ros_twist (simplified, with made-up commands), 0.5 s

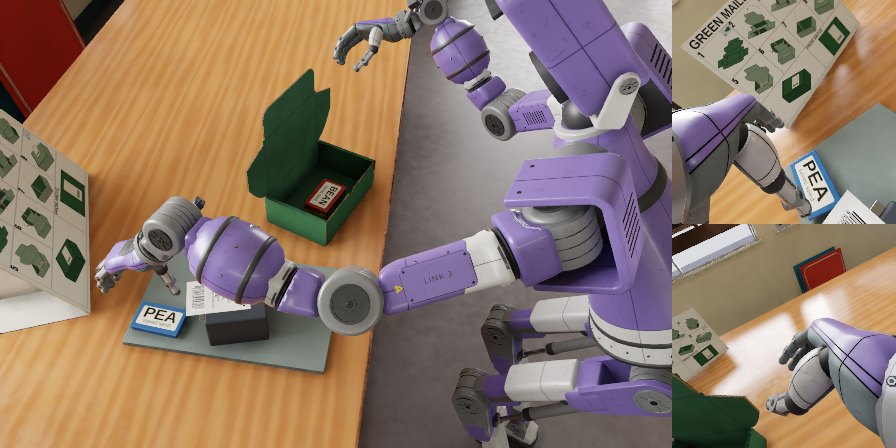R 648 -248 968, 21 79 -58, 96 -26 -1, 46, tips 15 16 125, 21 78 125, 4 77 126, -12 78 122. L 694 438 869, -1 -1 -100, -96 -27 1, 96, tips 15 13 123, 21 -103 125, 4 -106 125, -12 -107 121. Base. Camera 89 860 1737, 32 -61 -73, -88 -48 2

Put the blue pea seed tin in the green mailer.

right_twist: {linear: {x: 0.000, y: 0.000, z: 0.000}, angular: {x: 0.00, y: 0.00, z: 0.00}}
right_gripper: {position: 0.046}
right_thumb: {thumb_x: 0.000, thumb_y: 0.000, thumb_z: 0.000}
right_index: {index_x: 0.000, index_y: 0.000, index_z: 0.000}
right_middle: {middle_x: 0.000, middle_y: 0.000, middle_z: 0.000}
right_ring: {ring_x: 0.000, ring_y: 0.000, ring_z: 0.000}
left_twist: {linear: {x: 0.001, y: 0.003, z: -0.002}, angular: {x: 0.01, y: 0.00, z: 0.01}}
left_gripper: {position: 0.096}
left_thumb: {thumb_x: 0.000, thumb_y: 0.000, thumb_z: 0.000}
left_index: {index_x: 0.000, index_y: 0.000, index_z: 0.000}
left_middle: {middle_x: 0.000, middle_y: 0.000, middle_z: 0.000}
left_ring: {ring_x: 0.000, ring_y: 0.000, ring_z: 0.000}
cmd_vel: {linear: {x: 0.000, y: 0.000}, angular: {z: 0.000}}
